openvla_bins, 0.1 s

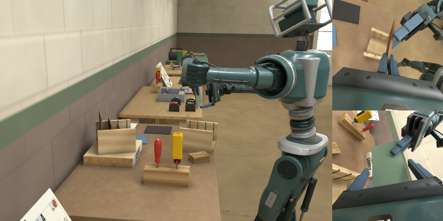R 185 -77 1818, -78 25 -58, -15 -97 -21, 108. L 156 -91 1764, 26 66 71, 96 -9 -27, 5. Base. Camera 680, 1 -97 -25

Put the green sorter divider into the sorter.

133 127 132 128 128 128 251 128 128 128 128 128 128 0 128 128 128
